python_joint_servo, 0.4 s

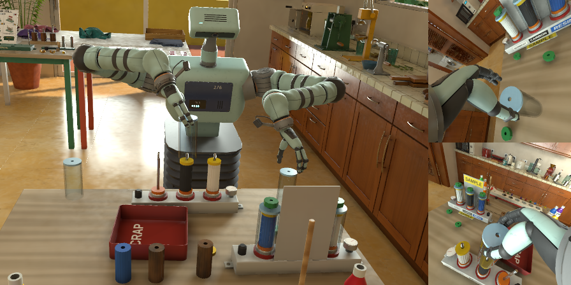R joints 113 73 -78 105 106 -63 92, 578 -113 1095, 1 50 -87, 100 -2 0, 48, tips 13 8 104, 20 68 105, 6 70 105. L joints 97 64 -75 108 99 -115 139, 572 215 950, 0 0 -100, -81 -59 0, 70, tips 13 2 105, 20 -81 106, 6 -80 106. Torso joints 175. Base. Camera 1814 -223 1518, -92 14 -37, 13 99 7
right.servo_j([1.968, 1.281, -1.355, 1.835, 1.854, -1.099, 1.609])
right.gripper.move(0.048)
right.move_thumb(0.013, 0.008, 0.104)
right.move_index(0.020, 0.068, 0.105)
right.move_middle(0.006, 0.070, 0.105)
left.servo_j([1.688, 1.115, -1.303, 1.885, 1.734, -2.015, 2.424])
left.gripper.move(0.070)
left.move_thumb(0.013, 0.002, 0.105)
left.move_index(0.020, -0.081, 0.106)
left.move_middle(0.006, -0.080, 0.106)
torso.move(0.175)
base.move(0.000, 0.000, 0.000)

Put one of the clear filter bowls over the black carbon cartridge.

right.servo_j([1.909, 1.265, -1.424, 1.894, 1.706, -1.019, 1.662])
right.gripper.move(0.033)
right.move_thumb(0.016, 0.033, 0.100)
right.move_index(0.019, 0.055, 0.103)
right.move_middle(0.006, 0.056, 0.102)
left.servo_j([1.694, 1.118, -1.302, 1.888, 1.740, -2.019, 2.426])
torso.move(0.173)
